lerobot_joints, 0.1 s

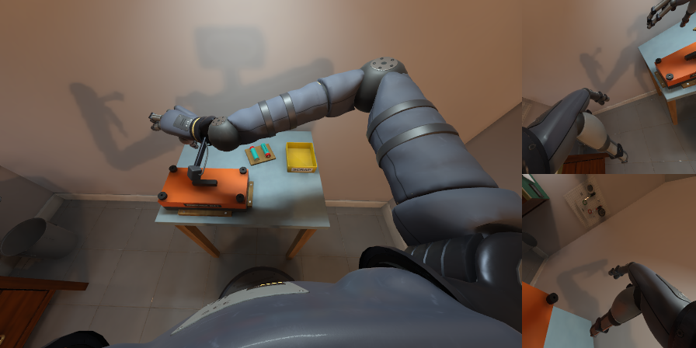R joints 95 19 -105 109 9 -42 72, 550 131 212, 58 28 -76, 35 76 55, 96, tips 15 -12 123, 23 106 124, 6 106 125, -10 40 67, -21 39 60. L joints -36 65 78 133 87 -97 19, 323 437 276, 0 0 -100, -100 0 0, 96, tips 15 12 123, 23 -106 124, 6 -106 125, -10 -40 66, -21 -39 60. Torso joints 702. Base. Head -14 55. Camera 120 -17 563, 56 -14 -82, -24 -97 0
{"right_j1.pos": 94.9, "right_j2.pos": 18.8, "right_j3.pos": -105.1, "right_j4.pos": 108.6, "right_j5.pos": 8.8, "right_j6.pos": -42.2, "right_j7.pos": 72.5, "right_grip.pos": 100, "right_thumb_x.pos": 15.1, "right_thumb_y.pos": -12.3, "right_thumb_z.pos": 123.0, "right_index_x.pos": 23.3, "right_index_y.pos": 105.5, "right_index_z.pos": 124.3, "right_middle_x.pos": 5.9, "right_middle_y.pos": 106.3, "right_middle_z.pos": 125.3, "right_ring_x.pos": -9.6, "right_ring_y.pos": 39.8, "right_ring_z.pos": 66.7, "right_little_x.pos": -21.3, "right_little_y.pos": 38.6, "right_little_z.pos": 60.1, "left_j1.pos": -36.1, "left_j2.pos": 65.1, "left_j3.pos": 77.6, "left_j4.pos": 133.3, "left_j5.pos": 86.9, "left_j6.pos": -96.9, "left_j7.pos": 18.9, "left_grip.pos": 100, "left_thumb_x.pos": 15.1, "left_thumb_y.pos": 12.3, "left_thumb_z.pos": 123.0, "left_index_x.pos": 23.3, "left_index_y.pos": -105.5, "left_index_z.pos": 124.3, "left_middle_x.pos": 5.9, "left_middle_y.pos": -106.2, "left_middle_z.pos": 125.3, "left_ring_x.pos": -9.8, "left_ring_y.pos": -40.0, "left_ring_z.pos": 65.9, "left_little_x.pos": -21.1, "left_little_y.pos": -38.6, "left_little_z.pos": 60.1, "t1.pos": 702.4, "forward.pos": 0.0, "left.pos": 0.0, "turn_left.pos": 0.0, "pan.pos": -13.9, "tilt.pos": 54.9}

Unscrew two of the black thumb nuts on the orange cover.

{"right_j1.pos": 95.0, "right_j2.pos": 17.9, "right_j3.pos": -104.1, "right_j4.pos": 108.8, "right_j5.pos": 22.7, "right_j6.pos": -56.6, "right_j7.pos": 86.1, "right_grip.pos": 100, "right_thumb_x.pos": 14.9, "right_thumb_y.pos": -12.0, "right_thumb_z.pos": 123.1, "right_index_x.pos": 22.6, "right_index_y.pos": 105.6, "right_index_z.pos": 124.2, "right_middle_x.pos": 5.5, "right_middle_y.pos": 106.3, "right_middle_z.pos": 125.3, "right_ring_x.pos": -9.7, "right_ring_y.pos": 39.8, "right_ring_z.pos": 66.5, "right_little_x.pos": -20.9, "right_little_y.pos": 38.7, "right_little_z.pos": 60.3, "left_j1.pos": -36.1, "left_j2.pos": 65.1, "left_j3.pos": 77.5, "left_j4.pos": 133.3, "left_j5.pos": 86.9, "left_j6.pos": -96.9, "left_j7.pos": 18.8, "left_grip.pos": 100, "left_thumb_x.pos": 15.0, "left_thumb_y.pos": 12.0, "left_thumb_z.pos": 123.1, "left_index_x.pos": 23.1, "left_index_y.pos": -105.7, "left_index_z.pos": 124.2, "left_middle_x.pos": 6.0, "left_middle_y.pos": -106.2, "left_middle_z.pos": 125.3, "left_ring_x.pos": -9.7, "left_ring_y.pos": -40.1, "left_ring_z.pos": 66.5, "left_little_x.pos": -20.9, "left_little_y.pos": -38.6, "left_little_z.pos": 60.0, "t1.pos": 702.8, "forward.pos": 0.0, "left.pos": 0.0, "turn_left.pos": 0.0, "pan.pos": -13.9, "tilt.pos": 54.9}
